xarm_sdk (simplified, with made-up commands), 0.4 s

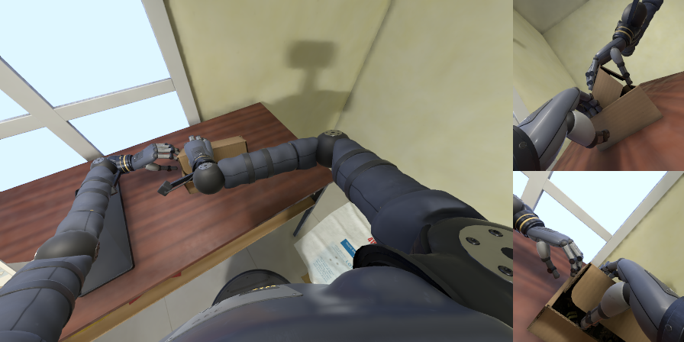R 546 67 941, 46 8 -88, 87 15 47, 96, tips 14 -9 124, 21 103 125, 4 103 125, -13 104 122, -28 102 103. L 596 151 887, 3 -78 -63, -2 63 -78, 37, tips 15 -21 125, 21 -72 125, 4 -73 125, -12 -73 122, -28 -74 109. Base. Head -16 54. Camera 118 -21 1406, 57 -16 -81, -28 -96 0
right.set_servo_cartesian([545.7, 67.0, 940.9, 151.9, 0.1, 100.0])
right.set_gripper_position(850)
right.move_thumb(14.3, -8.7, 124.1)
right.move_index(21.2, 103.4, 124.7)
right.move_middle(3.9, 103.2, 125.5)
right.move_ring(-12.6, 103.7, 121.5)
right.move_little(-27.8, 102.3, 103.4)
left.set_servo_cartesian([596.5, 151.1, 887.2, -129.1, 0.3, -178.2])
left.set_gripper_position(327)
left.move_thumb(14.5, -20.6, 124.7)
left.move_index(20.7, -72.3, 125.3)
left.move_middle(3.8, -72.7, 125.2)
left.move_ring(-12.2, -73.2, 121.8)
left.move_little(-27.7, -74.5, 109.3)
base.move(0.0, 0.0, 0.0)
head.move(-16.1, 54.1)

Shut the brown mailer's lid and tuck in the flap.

right.set_servo_cartesian([551.6, 67.3, 941.0, 151.9, -0.2, 99.9])
right.set_gripper_position(702)
right.move_thumb(15.3, -2.8, 125.7)
right.move_index(21.2, 100.3, 125.2)
right.move_middle(3.9, 101.1, 125.5)
right.move_ring(-12.6, 101.8, 121.5)
right.move_little(-27.8, 100.8, 104.4)
left.set_servo_cartesian([595.5, 151.0, 878.5, -130.1, -0.2, -178.3])
left.set_gripper_position(194)
left.move_thumb(14.5, -20.7, 124.7)
left.move_index(20.9, -67.0, 124.7)
left.move_middle(4.3, -64.7, 122.5)
left.move_ring(-12.1, -73.4, 121.9)
left.move_little(-27.5, -74.0, 109.2)
